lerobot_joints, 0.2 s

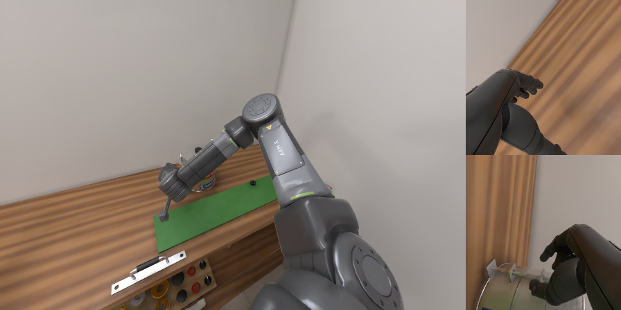R joints -61 140 41 114 28 -71 62, 555 -307 109, 31 -70 -64, 94 35 7, 17, tips 15 25 124, 15 71 126, 6 43 75, -10 40 66, -21 39 59. L joints 85 34 -77 55 95 -58 -25, 671 227 98, 0 0 -100, -76 65 0, 96, tips 16 12 123, 21 -105 124, 4 -104 126, -12 -104 123, -28 -97 106. Torso joints 263. Base. Head -49 31. Camera 86 -69 553, 52 -65 -54, -76 -65 5
{"right_j1.pos": -61.1, "right_j2.pos": 139.8, "right_j3.pos": 40.7, "right_j4.pos": 113.9, "right_j5.pos": 27.9, "right_j6.pos": -71.4, "right_j7.pos": 62.1, "right_grip.pos": 18, "right_thumb_x.pos": 15.1, "right_thumb_y.pos": 24.7, "right_thumb_z.pos": 124.4, "right_index_x.pos": 15.0, "right_index_y.pos": 71.1, "right_index_z.pos": 125.6, "right_middle_x.pos": 6.1, "right_middle_y.pos": 43.2, "right_middle_z.pos": 74.6, "right_ring_x.pos": -9.7, "right_ring_y.pos": 40.0, "right_ring_z.pos": 65.7, "right_little_x.pos": -21.5, "right_little_y.pos": 39.3, "right_little_z.pos": 59.2, "left_j1.pos": 85.5, "left_j2.pos": 34.2, "left_j3.pos": -77.5, "left_j4.pos": 55.0, "left_j5.pos": 94.6, "left_j6.pos": -58.1, "left_j7.pos": -24.9, "left_grip.pos": 100, "left_thumb_x.pos": 15.5, "left_thumb_y.pos": 11.9, "left_thumb_z.pos": 123.1, "left_index_x.pos": 21.3, "left_index_y.pos": -105.3, "left_index_z.pos": 124.4, "left_middle_x.pos": 4.1, "left_middle_y.pos": -103.9, "left_middle_z.pos": 125.8, "left_ring_x.pos": -12.5, "left_ring_y.pos": -103.8, "left_ring_z.pos": 122.5, "left_little_x.pos": -28.3, "left_little_y.pos": -96.9, "left_little_z.pos": 105.6, "t1.pos": 263.4, "forward.pos": 0.0, "left.pos": 0.0, "turn_left.pos": 0.0, "pan.pos": -49.5, "tilt.pos": 30.5}

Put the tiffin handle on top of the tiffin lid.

{"right_j1.pos": -61.1, "right_j2.pos": 139.8, "right_j3.pos": 40.7, "right_j4.pos": 113.9, "right_j5.pos": 27.9, "right_j6.pos": -71.4, "right_j7.pos": 62.1, "right_grip.pos": 17, "right_thumb_x.pos": 15.3, "right_thumb_y.pos": 24.7, "right_thumb_z.pos": 124.4, "right_index_x.pos": 14.9, "right_index_y.pos": 69.9, "right_index_z.pos": 125.5, "right_middle_x.pos": 6.6, "right_middle_y.pos": 43.3, "right_middle_z.pos": 75.1, "right_ring_x.pos": -9.7, "right_ring_y.pos": 40.1, "right_ring_z.pos": 65.5, "right_little_x.pos": -21.3, "right_little_y.pos": 39.3, "right_little_z.pos": 59.3, "left_j1.pos": 85.5, "left_j2.pos": 34.2, "left_j3.pos": -77.5, "left_j4.pos": 55.0, "left_j5.pos": 94.6, "left_j6.pos": -58.1, "left_j7.pos": -24.9, "left_grip.pos": 100, "left_thumb_x.pos": 15.4, "left_thumb_y.pos": 10.7, "left_thumb_z.pos": 123.7, "left_index_x.pos": 21.1, "left_index_y.pos": -105.7, "left_index_z.pos": 124.5, "left_middle_x.pos": 4.1, "left_middle_y.pos": -105.9, "left_middle_z.pos": 125.7, "left_ring_x.pos": -12.2, "left_ring_y.pos": -106.7, "left_ring_z.pos": 121.5, "left_little_x.pos": -27.8, "left_little_y.pos": -100.8, "left_little_z.pos": 104.1, "t1.pos": 263.4, "forward.pos": 0.0, "left.pos": 0.0, "turn_left.pos": 0.0, "pan.pos": -49.3, "tilt.pos": 30.6}
